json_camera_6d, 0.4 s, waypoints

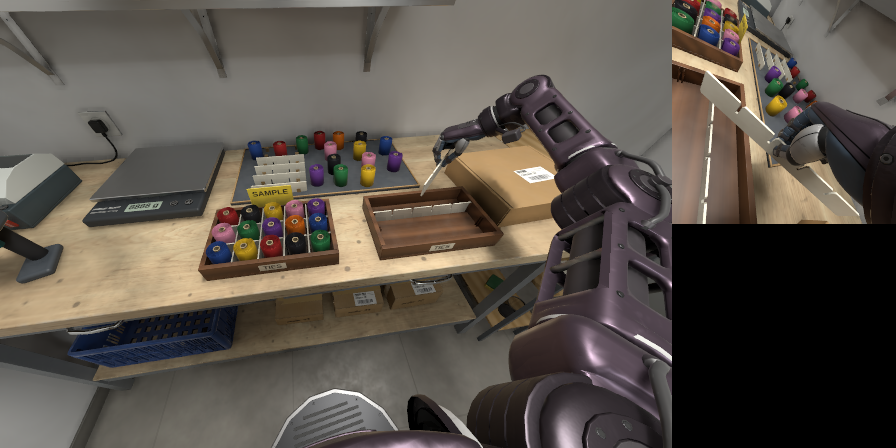R 279 -161 587, -8 64 76, -86 -42 27, 0, tips 12 36 104, 18 46 105, 5 44 105, -8 36 47, -18 35 43. Base. Camera 460, 0 -68 -73
{"arm": {"position": [0.279, -0.161, 0.587], "rotation": [-0.499, 0.636, -0.588, -0.863, -0.425, 0.273], "gripper": 0.000, "thumb": [0.012, 0.036, 0.104], "index": [0.018, 0.046, 0.105], "middle": [0.005, 0.044, 0.105], "ring": [-0.008, 0.036, 0.047], "little": [-0.018, 0.035, 0.043]}, "base": [0.000, 0.000, 0.000]}

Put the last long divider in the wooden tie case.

{"arm": {"position": [0.278, -0.161, 0.587], "rotation": [-0.499, 0.636, -0.589, -0.863, -0.424, 0.274], "gripper": 0.000, "thumb": [0.017, 0.066, 0.087], "index": [0.016, 0.029, 0.096], "middle": [0.004, 0.029, 0.096], "ring": [-0.008, 0.036, 0.047], "little": [-0.018, 0.035, 0.043]}, "base": [0.028, 0.112, -0.160]}
